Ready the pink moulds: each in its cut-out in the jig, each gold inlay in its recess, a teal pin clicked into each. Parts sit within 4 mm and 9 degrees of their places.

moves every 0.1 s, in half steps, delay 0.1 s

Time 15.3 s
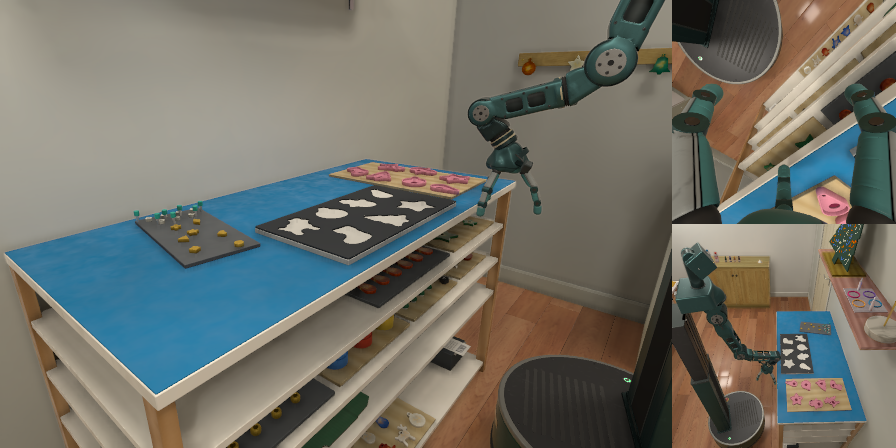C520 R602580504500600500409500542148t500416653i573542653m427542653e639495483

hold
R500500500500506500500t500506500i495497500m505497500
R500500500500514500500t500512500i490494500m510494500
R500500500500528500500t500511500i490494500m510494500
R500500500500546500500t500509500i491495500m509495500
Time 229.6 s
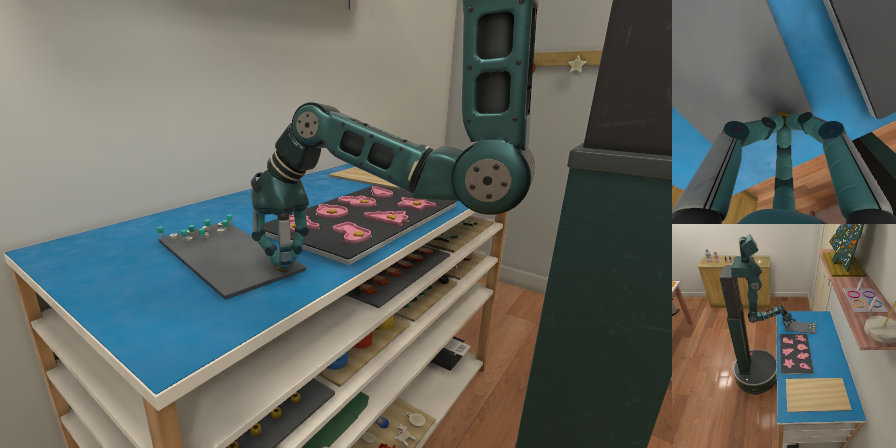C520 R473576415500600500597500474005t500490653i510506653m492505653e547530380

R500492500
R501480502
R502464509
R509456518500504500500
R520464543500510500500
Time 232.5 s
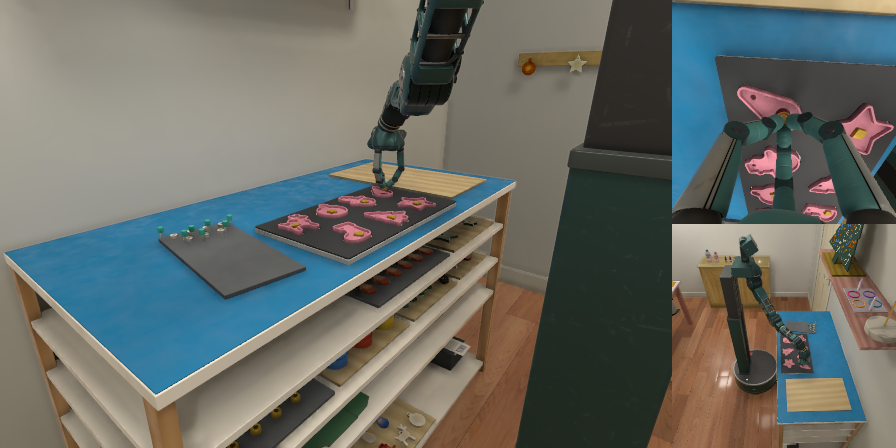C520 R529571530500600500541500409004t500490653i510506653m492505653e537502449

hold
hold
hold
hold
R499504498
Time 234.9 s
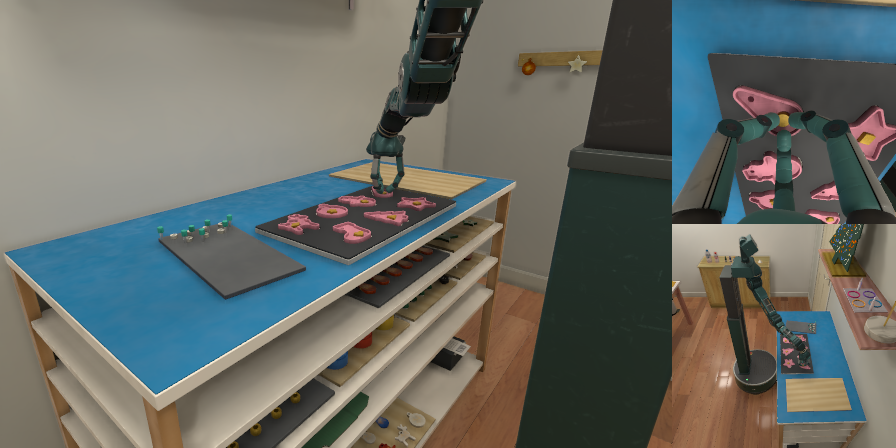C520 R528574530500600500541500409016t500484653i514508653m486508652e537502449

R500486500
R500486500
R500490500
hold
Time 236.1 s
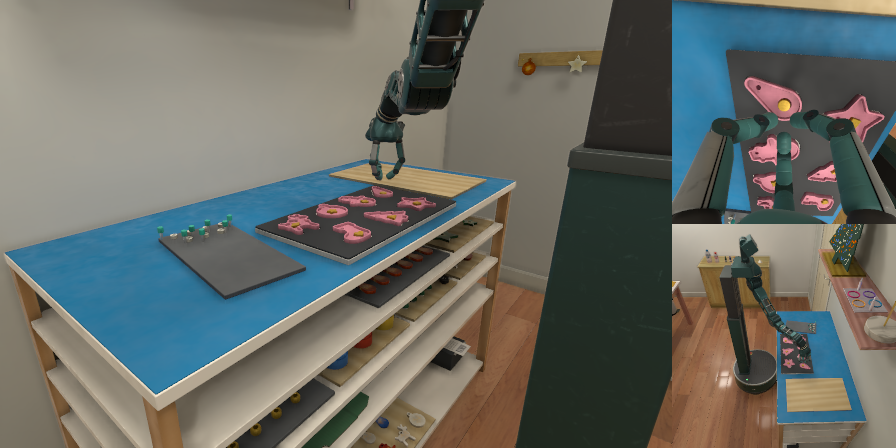C520 R526563528500600500544500410015t500484651i513508651m486508650e536505446

R429488454500472500500t500497502i503501502m498501502
R409496444500462500500t500496502
R400500436499458498500
R396500434497458500500
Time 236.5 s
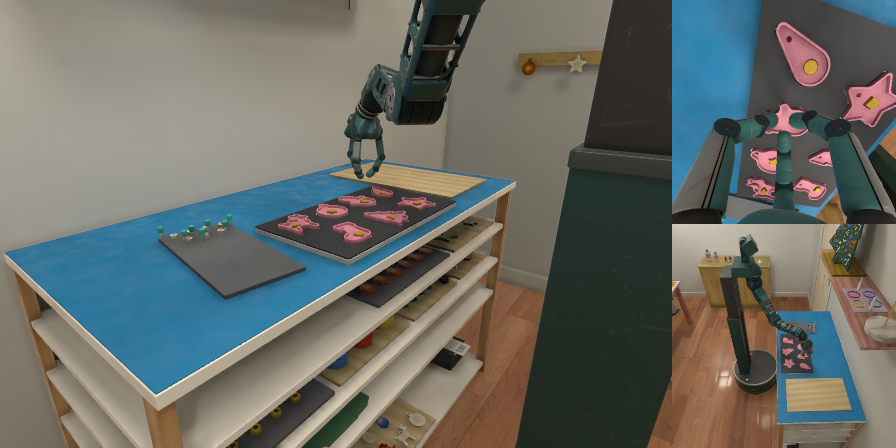C520 R508562517500600500565500424018t500482652i515509652m485508652e529511438

R396502434498456501500
R396502434498456501500
R396500434498456501500
R395500432498458501500
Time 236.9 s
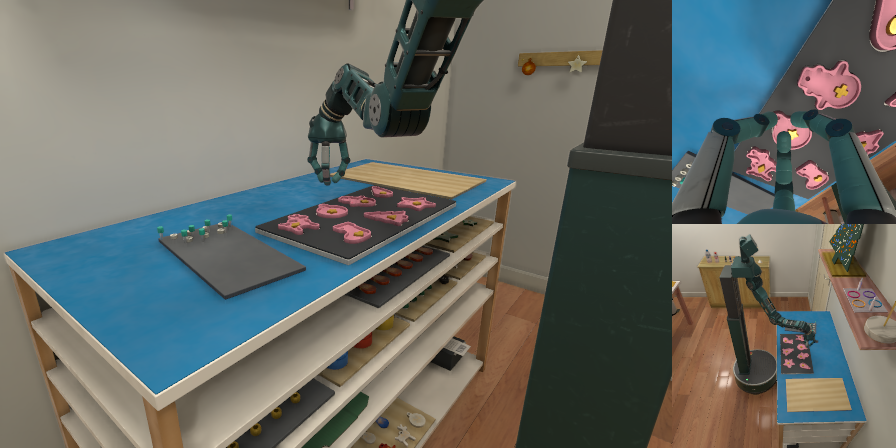C520 R485562502500600500586500450019t500482652i516509652m485509652e521515432

R395500432500458500500
R394498435500456500500
R394498435498456501500
R396500434498458501500
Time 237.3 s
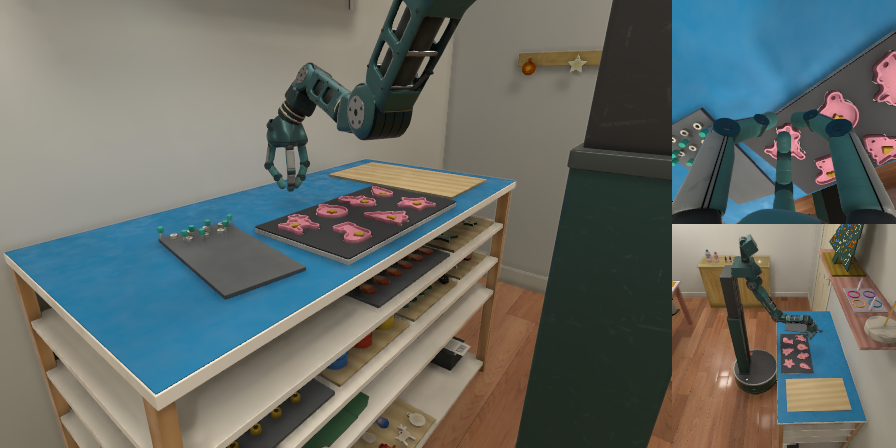C520 R461561488501600500598499480019t500482652i516509652m485509652e512514428

R399502434498458501500
R401500437500460503500
R416502446500466503500
R435508459498474501500
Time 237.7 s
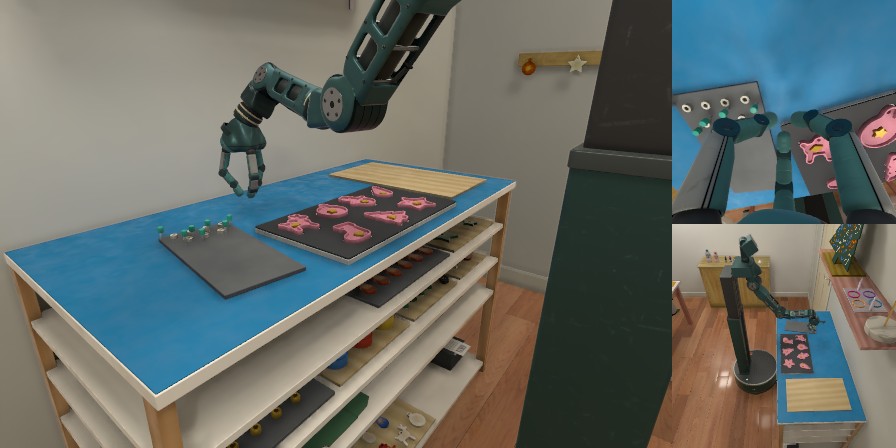C520 R441562475500600500600500509019t500482652i516509652m485509652e501510427

R460522475500484500500
R480532487501492502500
R495532496498496501500
R500522500
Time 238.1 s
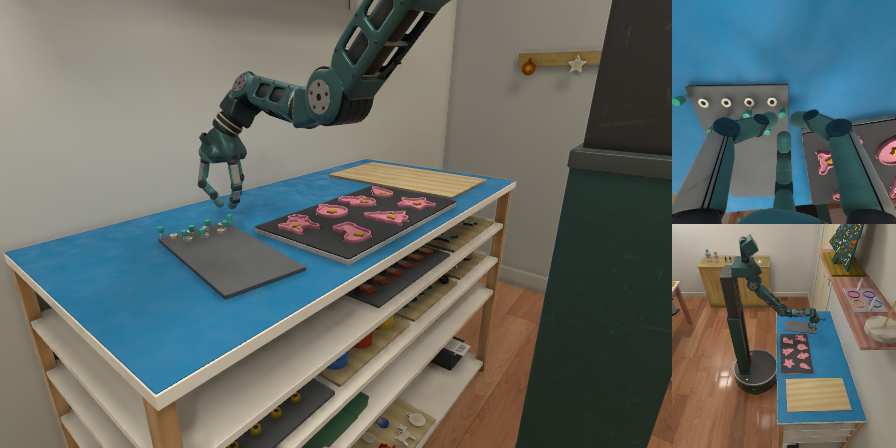C520 R435568471500600500598500518019t500482652i516509652m485509652e498508427

R501510502
hold
R500500500
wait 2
R499504498
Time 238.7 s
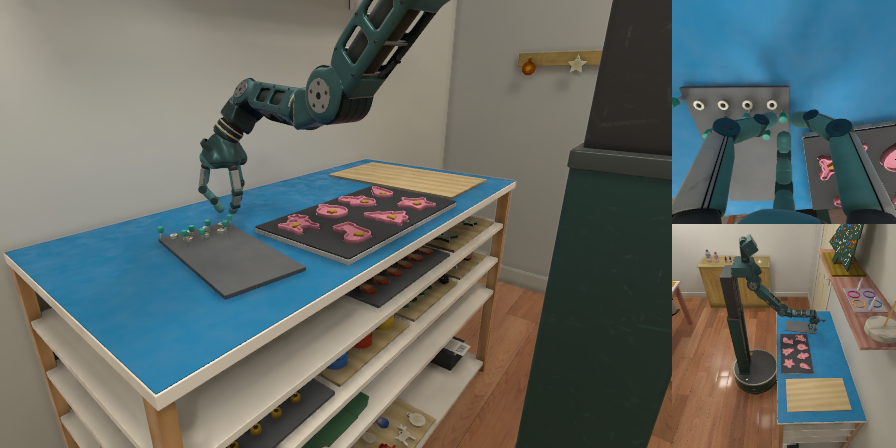C520 R435569471500600499598500518019t500482652i516509652m485509652e498508427

R499510498
R500518497
R502522499
R500520500
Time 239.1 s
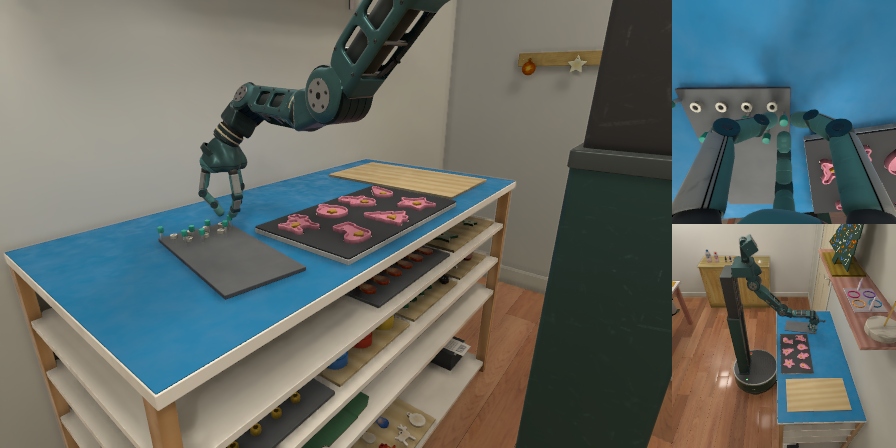C520 R435573471500600499598500518019t500482652i516509652m485509652e498508427

R500512500
R500506500
hold
hold
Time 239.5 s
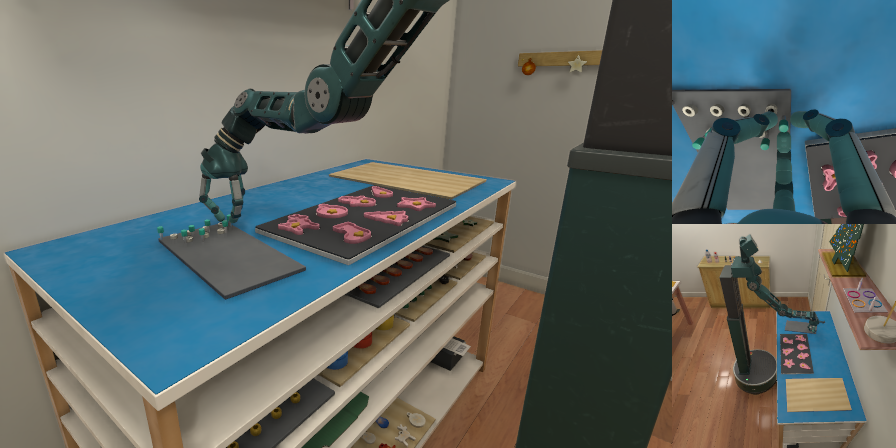C520 R435575471500600499598500518019t500482652i516509652m485509652e498508427

Rt500503500i498499500m502499500
Rt500505500i496497500m504498500
hold
Rt500505500i495497500m504498500
Rt500505500i495497500m504498500
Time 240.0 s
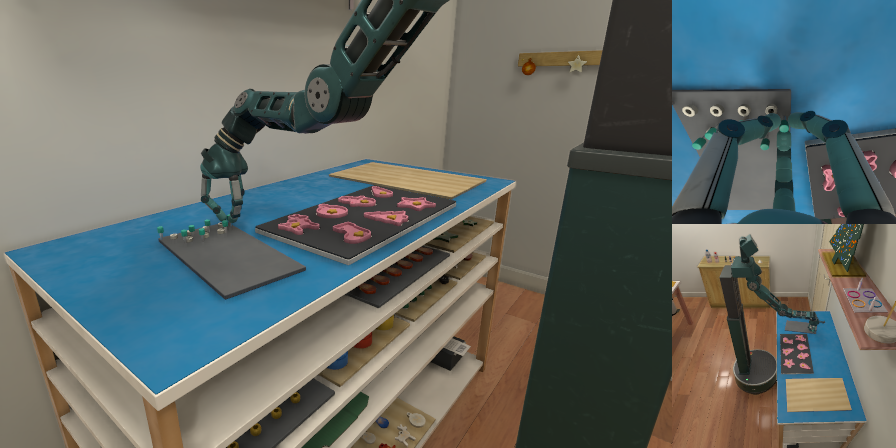C520 R435575471500600499598500518011t500487652i512507653m488507653e498508427

Rt500503500i498499500m504497500
Rt500502498i496498497m504498497
Rt500505496i492495494m508495494
Rt500509495i488493493m511494493
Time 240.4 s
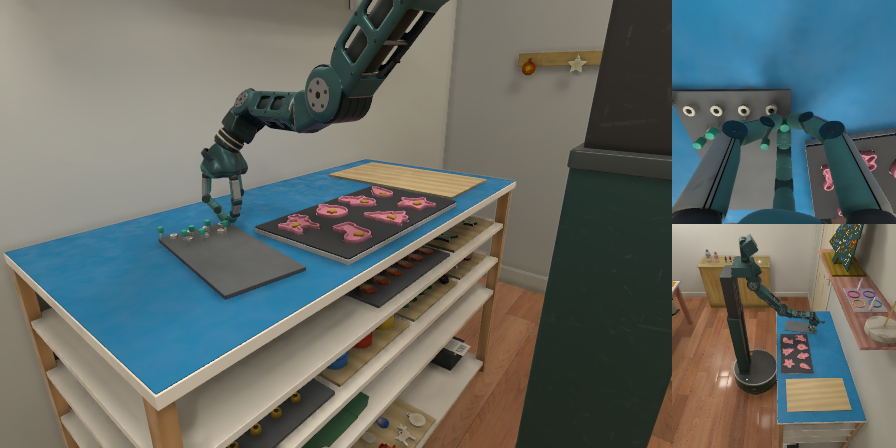C520 R435574471500600499598500518008t500488652i511506652m489506652e498508427

Rt500508496i489494494
hold
hold
R500490500
R500480500
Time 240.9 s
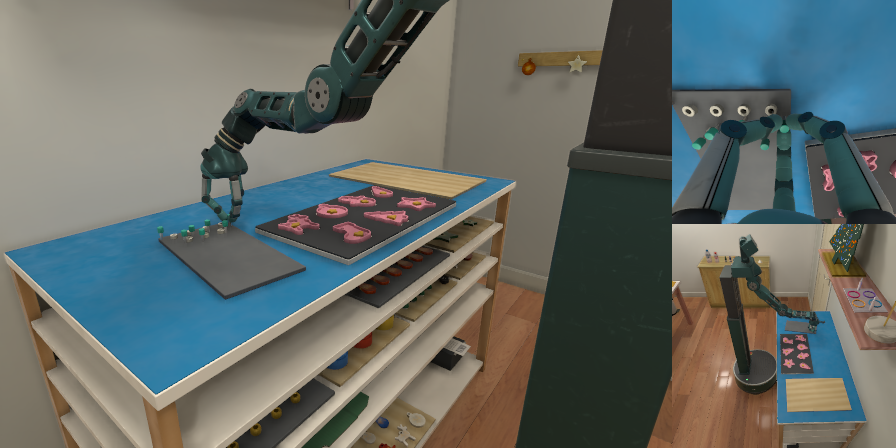C520 R435574471500600499598500518007t500489652i510506652m490506652e498508427

R500466500
R501452502
R509452505
R523462513
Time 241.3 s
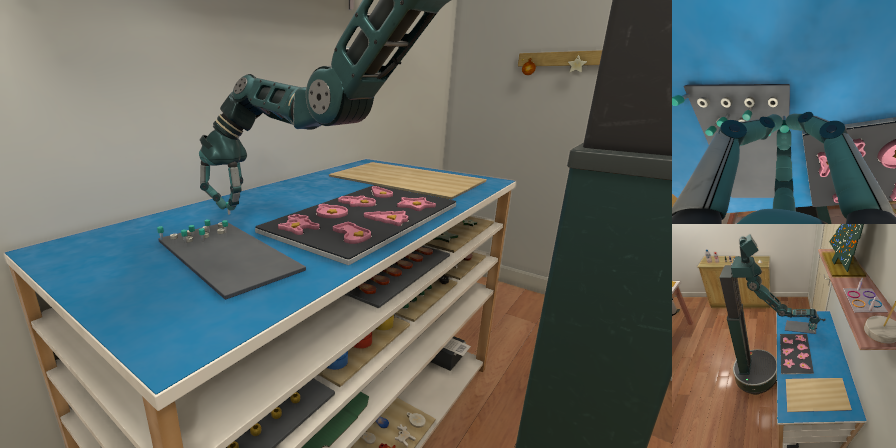C520 R436565471500600500598500518007t500489652i510506652m490506652e498508427

R544476524
R565490535500500500500
R587498547
R600500557
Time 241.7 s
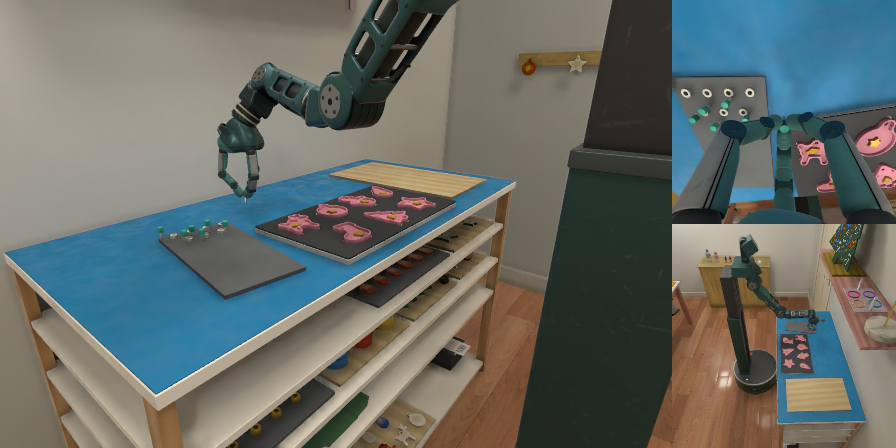C520 R449562478500600500598500518007t500489652i510506652m490506652e506511429

R605500558
R605500558
R602500557
R598500555
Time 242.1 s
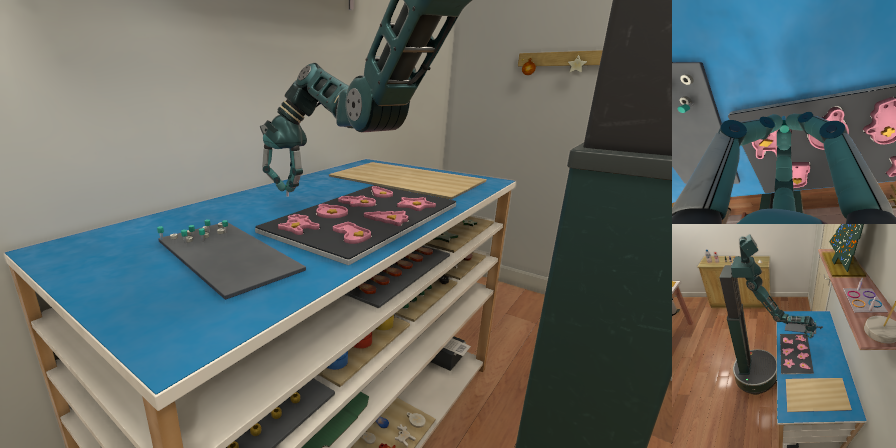C520 R472562491499600500598501518007t500489652i510506652m490506652e516512434

R585502548
R565506535
R540518522
R520528513
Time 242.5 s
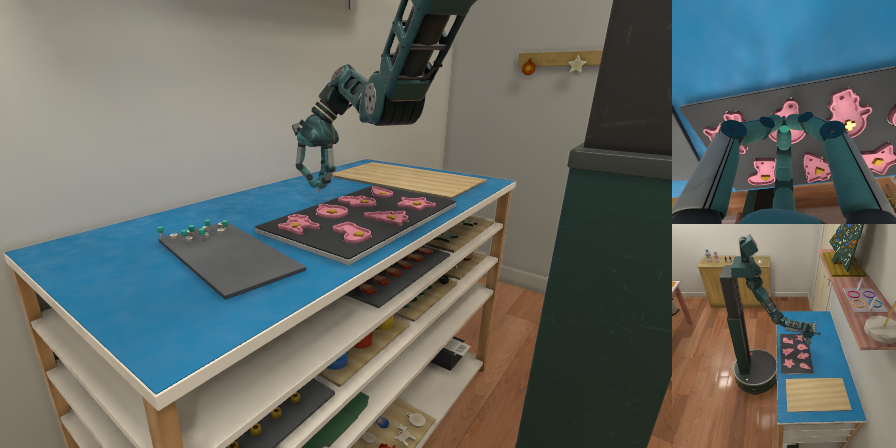C520 R486564499499600499598501518007t500489652i510506652m490506652e522510439

R506526505
R501518502
R499510498
hold
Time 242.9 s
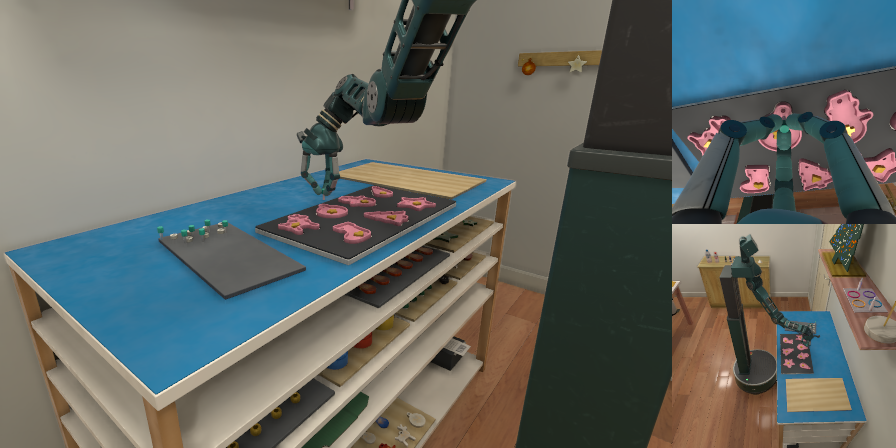C520 R487568500500600499598500518007t500489652i510506652m490506652e523509439

hold
hold
R500500500
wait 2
R500506500t500511494i485491490m515491490
R500514500t500514492i482490488m518489488
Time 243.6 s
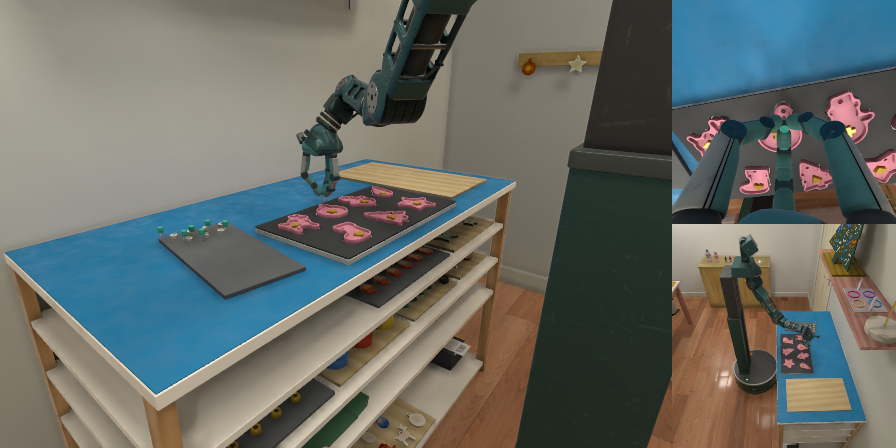C520 R487568499500600500598500518007t500489652i510506652m490506652e523509439

R500518500
R499518498
R500512500t500513493
R500508500
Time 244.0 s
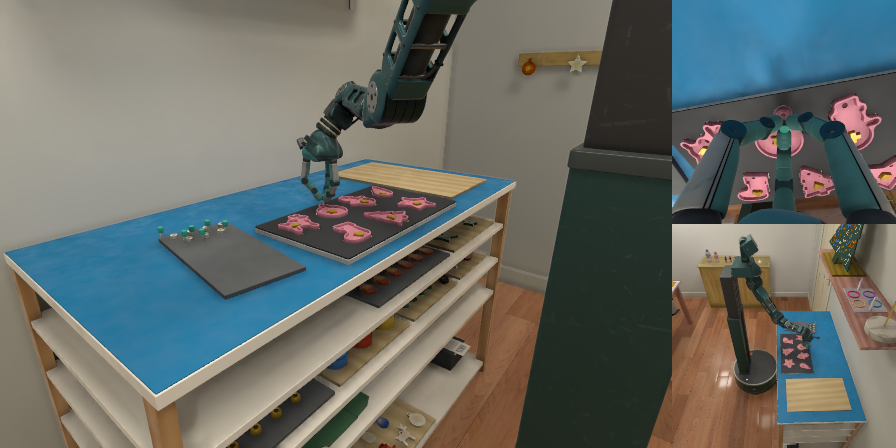C520 R487572499500600500598500518006t500489651i510506652m490506652e523509439

R500504500
R500504500
R500508500
R500510500
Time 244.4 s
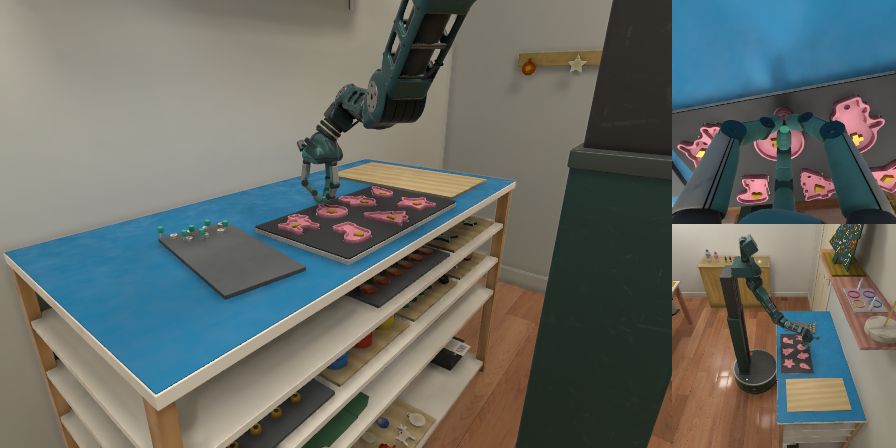C520 R487573500500600500598500518006t500489651i510506652m490506652e523509440

R500510500
R499514498
R500516497
R502518499
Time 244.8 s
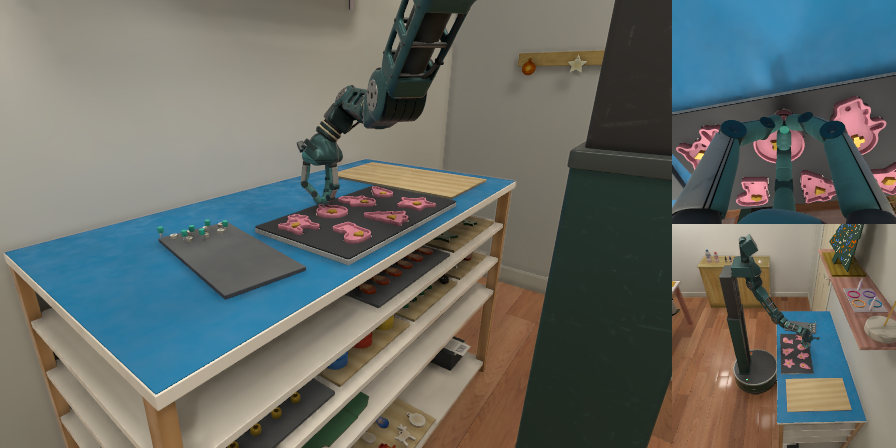C520 R487574500500600500598500518006t500489651i510506651m490506651e522509440

R502518499
hold
R502510499
R502502499
R502500499
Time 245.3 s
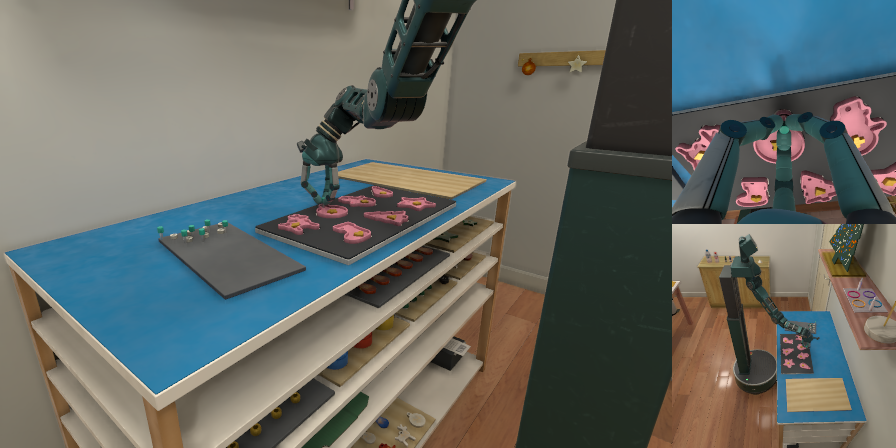C520 R487574500500600500598500518006t500489651i510506651m490506651e523509440

R502498499
hold
R500498500
hold
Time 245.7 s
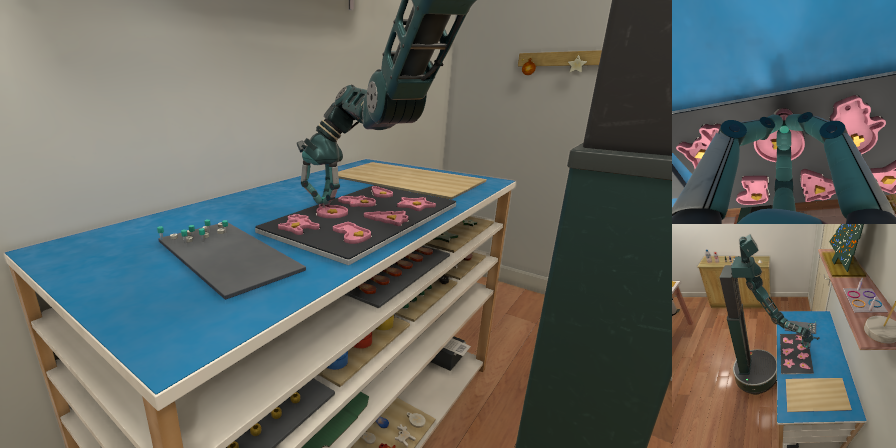C520 R487573499500600500598500518006t500489651i510506651m490506651e523509440

hold
hold
R500502500t500510495i487492493m514492492
Rt500504499i495497498m505497498
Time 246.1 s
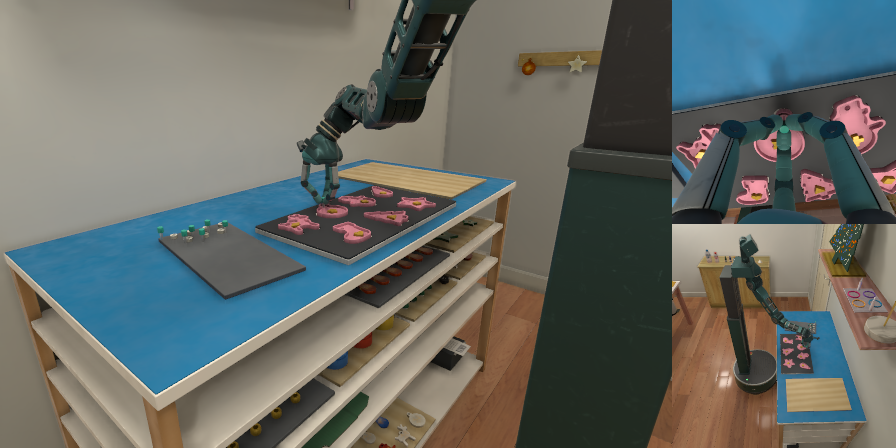C520 R487573500500600500598500518006t500489651i510506652m490506652e523509440

Rt500499500i501500500m499500500
Rt500499500
Rt500498499i501501499m499501499
Rt500498499i502501499m498501499
Rt500497500i503502500m497502500
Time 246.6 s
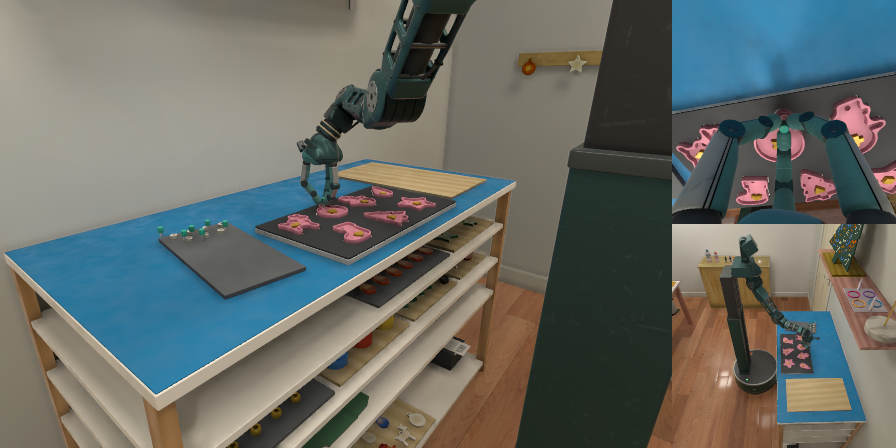C520 R487573500500600500598500518011t500487652i512507652m488507652e523509440

Rt500498500
R499500498t500498501
Rt500498501i502501501
Rt500498501m499501501
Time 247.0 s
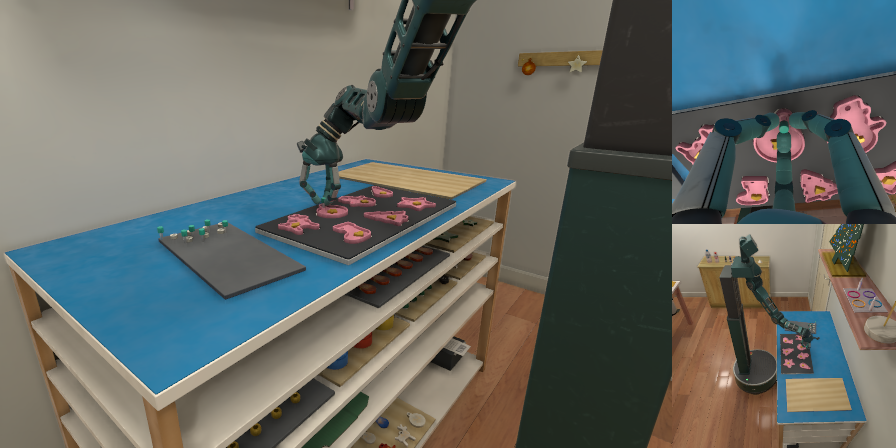C520 R487574499500600500598500518016t500484652i514508652m485508652e523509440

R500498500t500498500
R500496500
R500490500
R500480500
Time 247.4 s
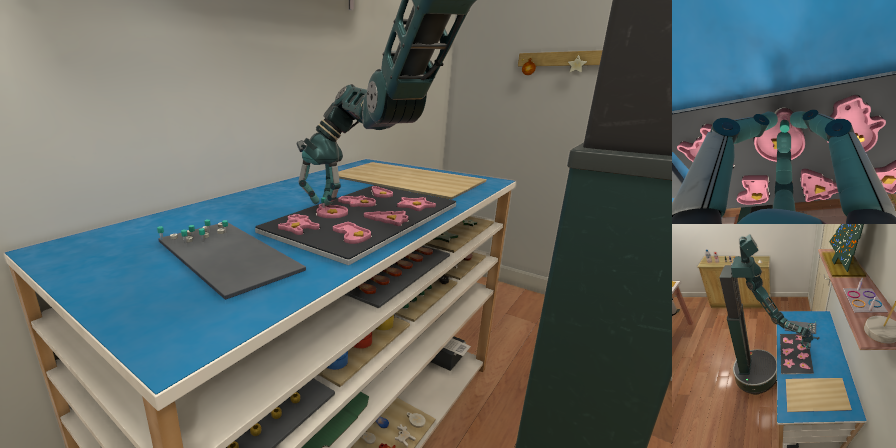C520 R487572499500600500598500518019t500482652i515509652m484509653e523509439

R496462498
R491450495
R471456482500498500500
R450470468
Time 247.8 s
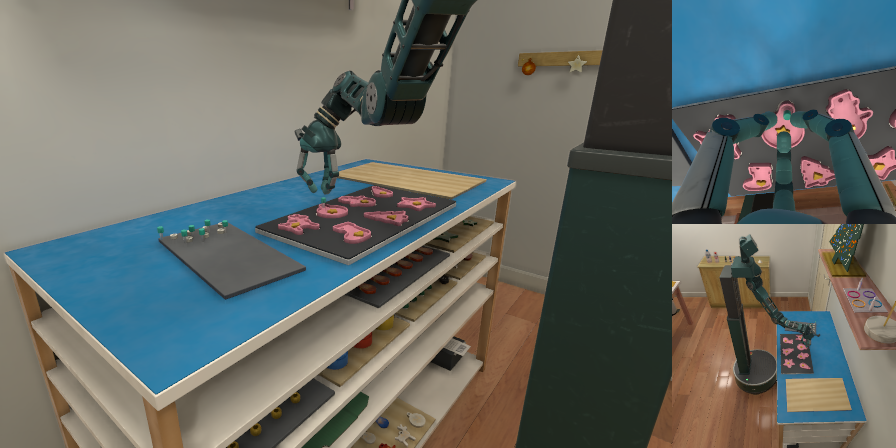C520 R484564498500600500598500519020t500482652i515509652m484509653e521510438

R425484455500498500500
R406496444500496500500
R394500438500494500500
R391500435500494500500
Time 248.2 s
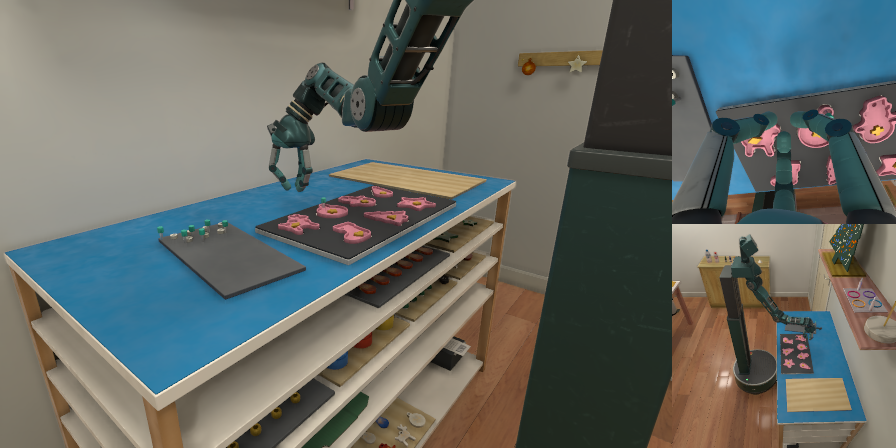C520 R465562486500600500598500521020t500482652i515509652m484509653e513512432

R390500433500496500500
R390500433498496501500
R393500436498496501500
R395500437501496502500
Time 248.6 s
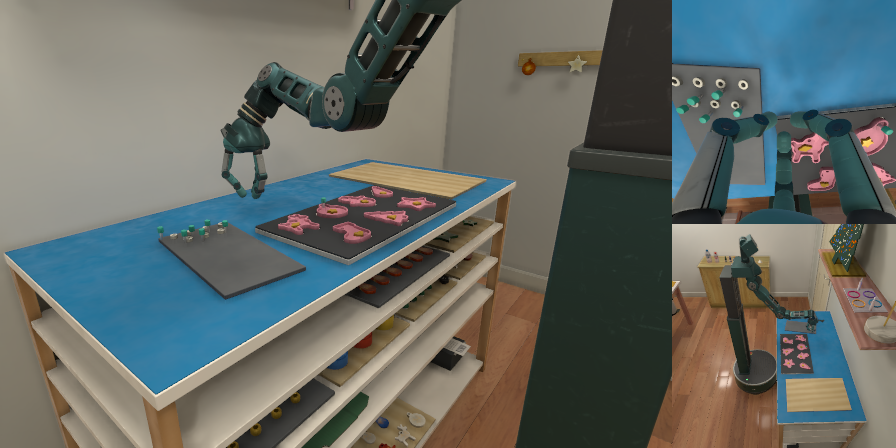C520 R441562472500600499597500525020t500482652i515509652m484509653e501510427

R413504446501496502500
R431508457
R458520475498498501500
R479532489
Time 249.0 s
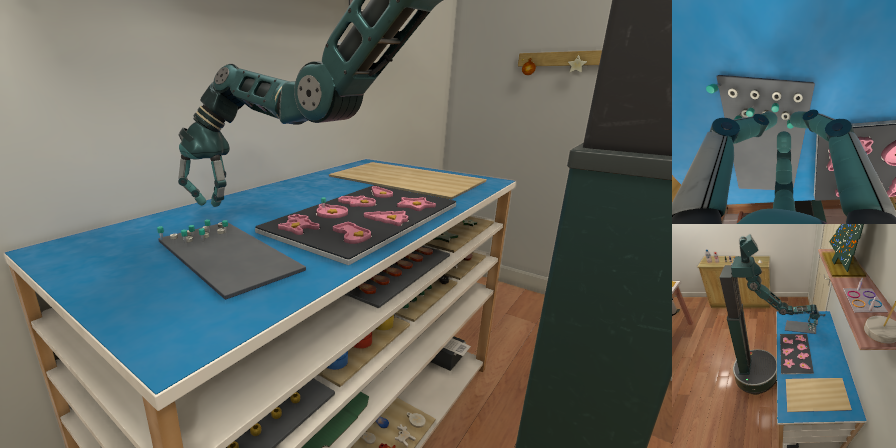C520 R426564463501600500596500527020t500482652i515509652m484509653e493506424

R492532496
R499522498
R500512500
hold
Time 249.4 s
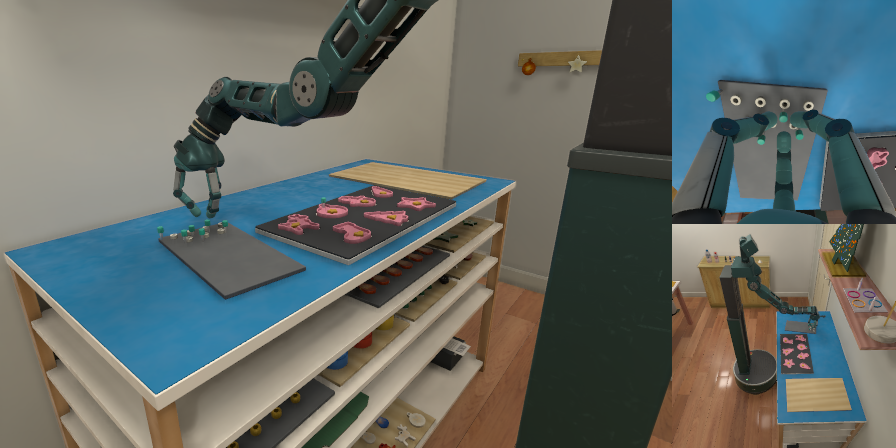C520 R425569462500600499596500527020t500482652i515509652m484509653e492505425

hold
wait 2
R502504499
R502510499
R502518499
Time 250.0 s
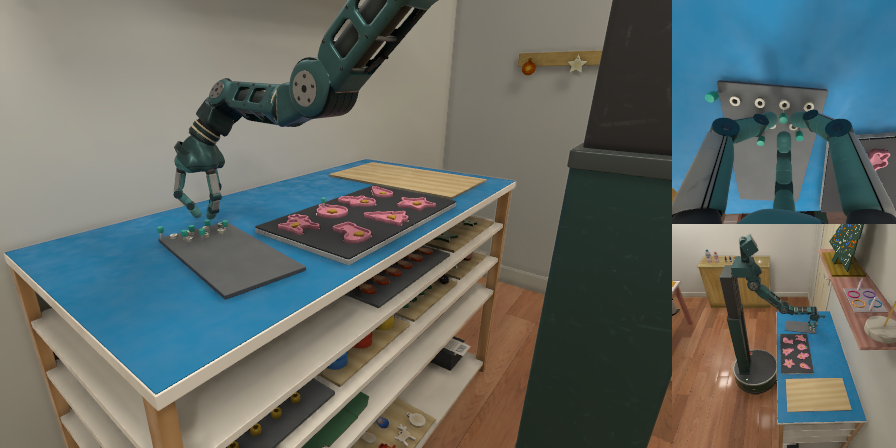C520 R425570462500600499596500527020t500482652i515509652m484509653e492505425

R502522499
R500520500
R500514500
hold
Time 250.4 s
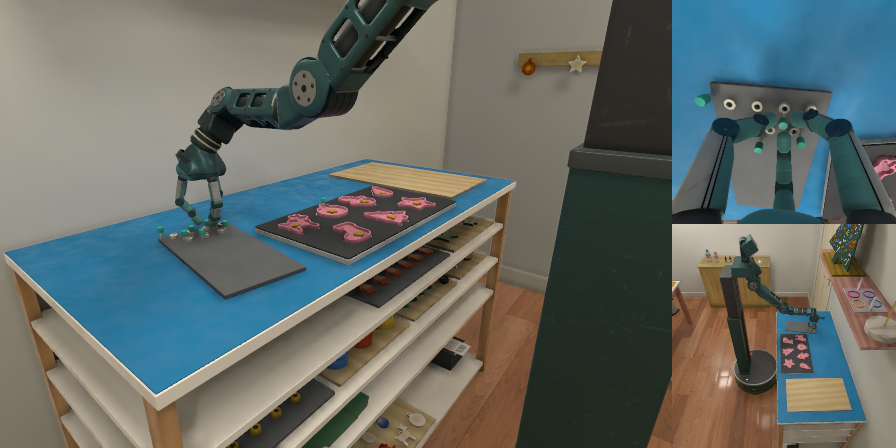C520 R425574462500600499596500527020t500482652i515509652m484509653e491505425

hold
Rt500502500i498499500m503498500
Rt500504500i496498500m505497500
Rt500504500i496497500
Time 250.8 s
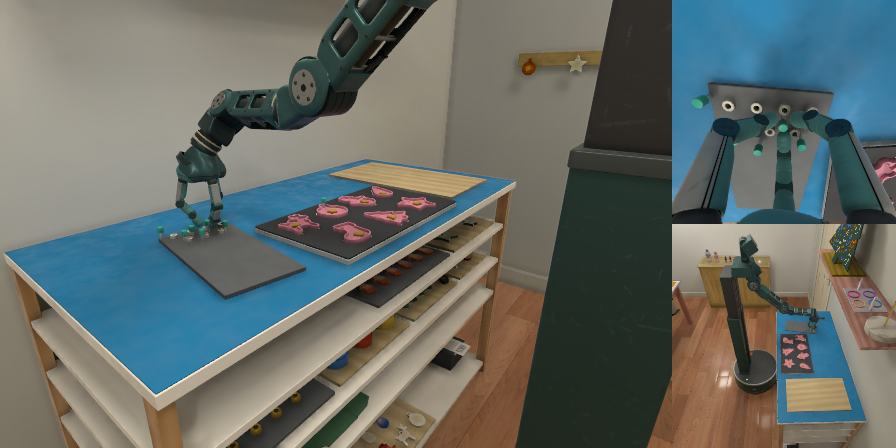C520 R425574462500600499596500527016t500483652i514508653m486508653e491505425

Rt500504500i495497500m505497500
Rt500504500i495497500m505497500
Rt500504500i498499500m503498500
Rt500502498i496498497m505497497
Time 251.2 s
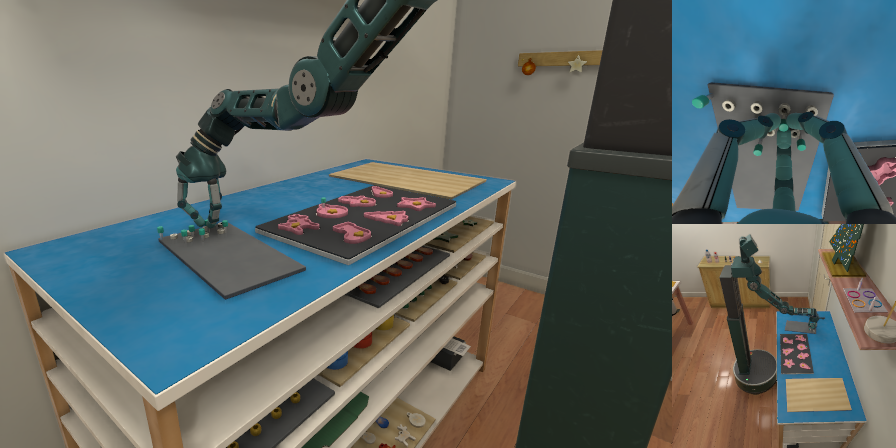C520 R425574462500600499596500527009t500487653i511506654m490506654e491505425

Rt500505497i492495495m509495494
Rt500508495i488493492m512493492
Ri489494493m511494493
hold
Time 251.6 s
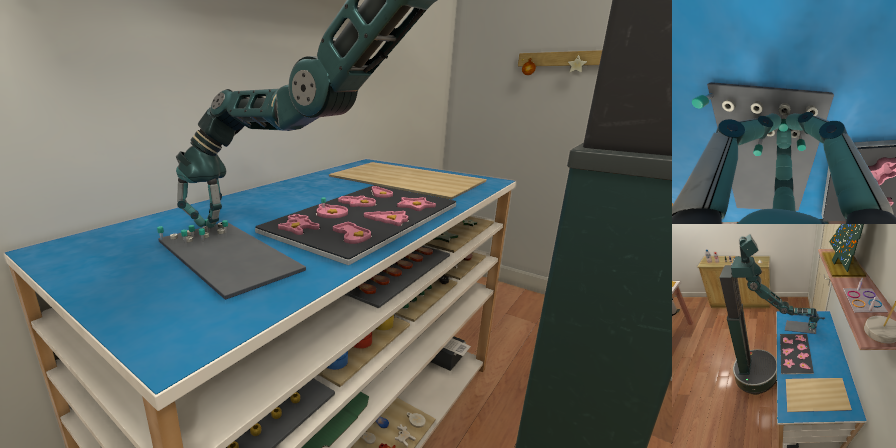C520 R425575462500600499596500527007t500487652i510506652m491505652e491505425

Ri490494494
hold
hold
R500492500
R500480500
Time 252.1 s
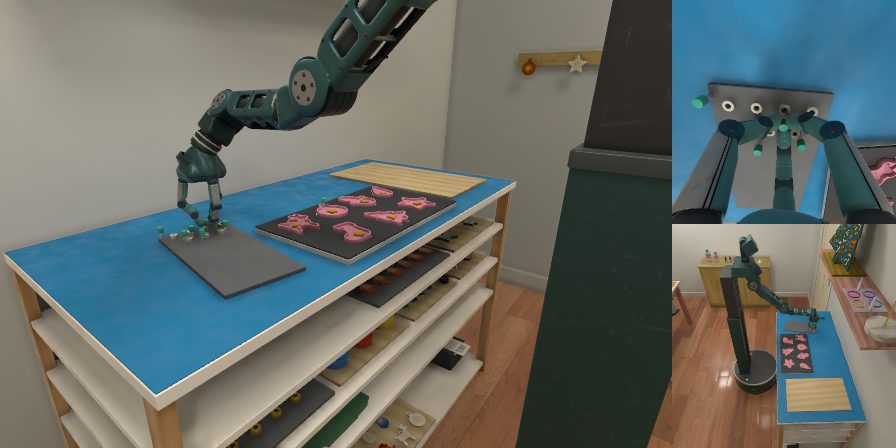C520 R425574462500600499596500527007t500487652i510506652m491505652e492505425

R500464500
R503452500
R512454503
R526462505
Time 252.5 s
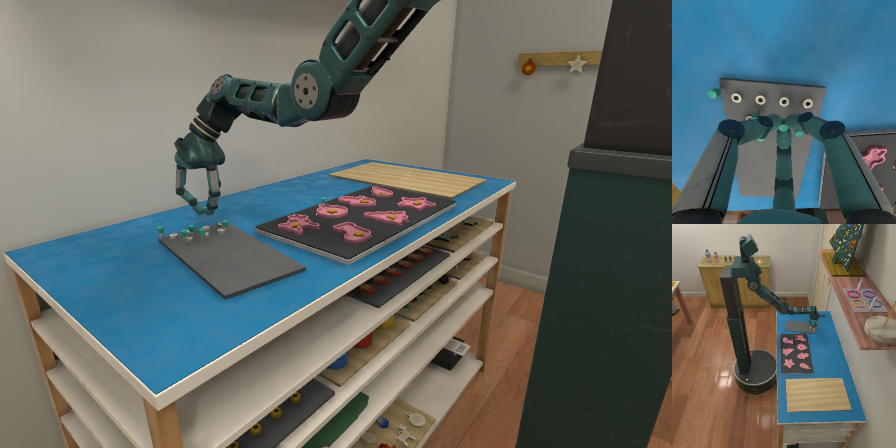C520 R426565462500600500596500527007t500487652i510506652m491505652e493507424

R550476509
R574488514
R596498517
R611500520
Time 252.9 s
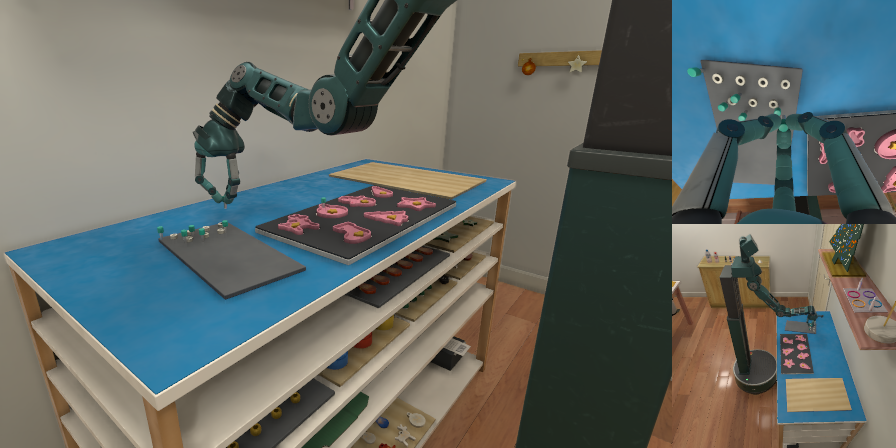C520 R441562465500600500596501527007t500487652i510506652m491505652e503514422

R617500521
R611500520
R596504517
R573508512
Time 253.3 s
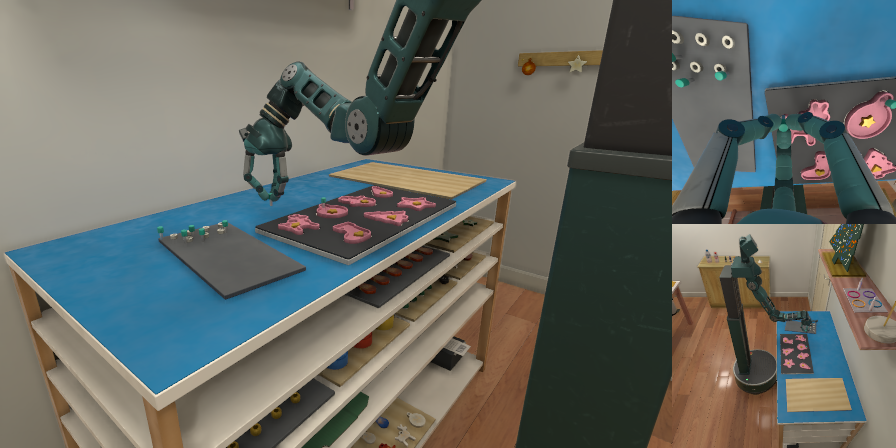C520 R465562469499600500596501527007t500487652i510506652m491505652e516520420

R547520509
R524528504i491493495
R508526501
R501520502502500499500i491493495
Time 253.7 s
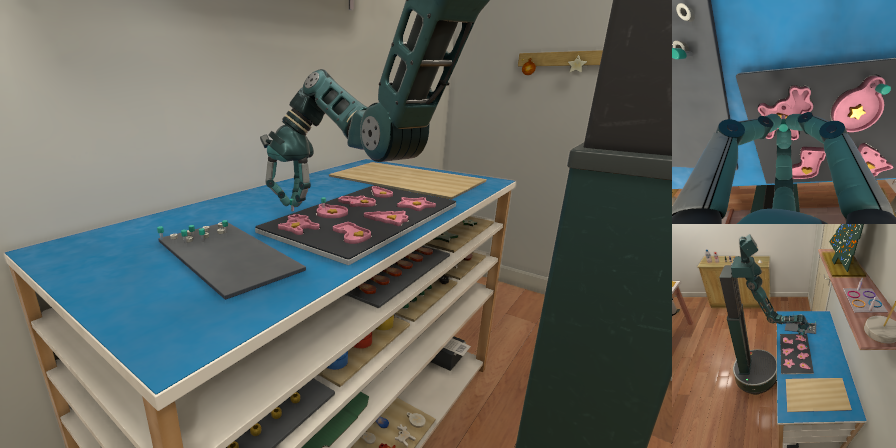C520 R472566470500600499596500527007t500487652i510506652m491505652e520522418

Ri490493494
Ri490493494
R500500500i490493494
Ri491493494
Ri491493494
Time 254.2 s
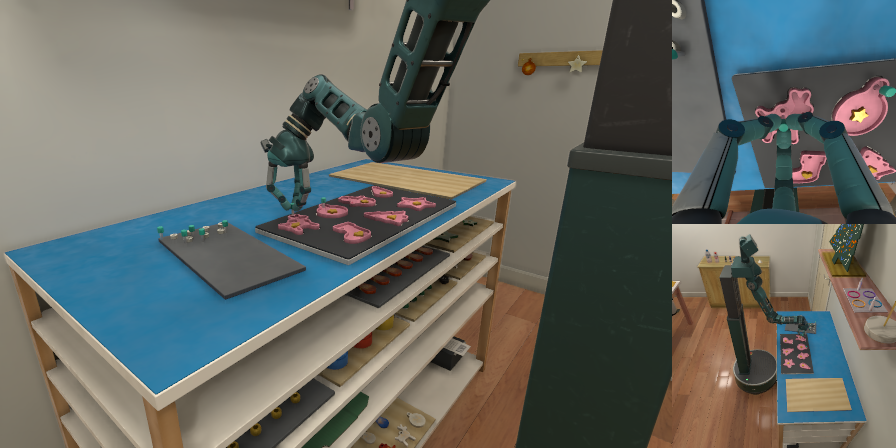C520 R472568470500600500596500527007t500487652i510506652m491505652e520522418

Ri491493494
Ri491493495
Ri491493495
Ri491493495
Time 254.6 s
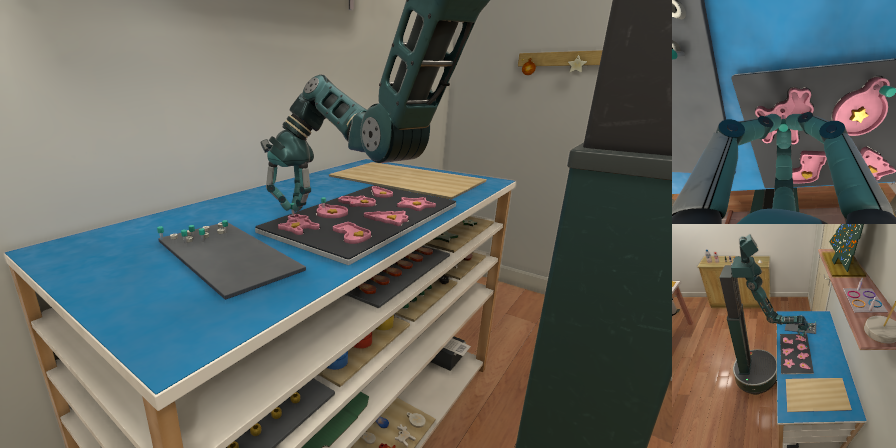C520 R472568470500600500596500527007t500487652i510506652m491505652e520522418

Ri491492494
R500502500t500509495i489491492m512492492
R499508498t500514493i483488489m517489488
R499514498i483488489m518489488
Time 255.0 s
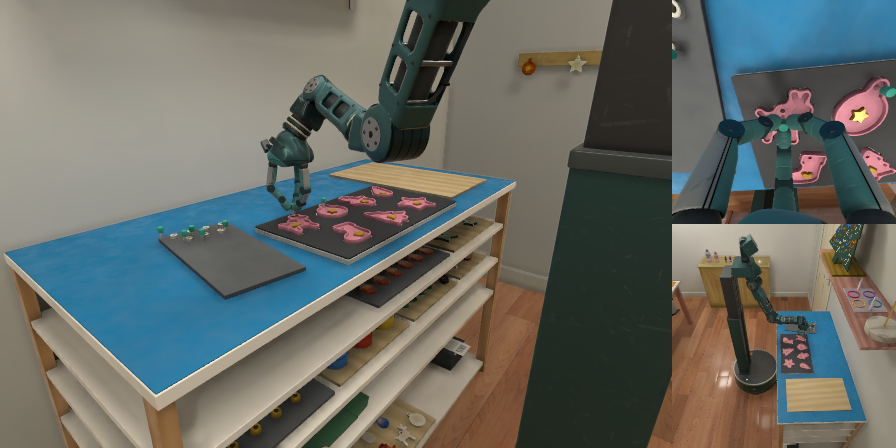C520 R472569470500600500596500527006t500487651i510506652m491505652e520522418

R500518497t500514493i483488489
R500518497i483488489
R500514500i483488489m517489488
R500508500i483488488m517489487
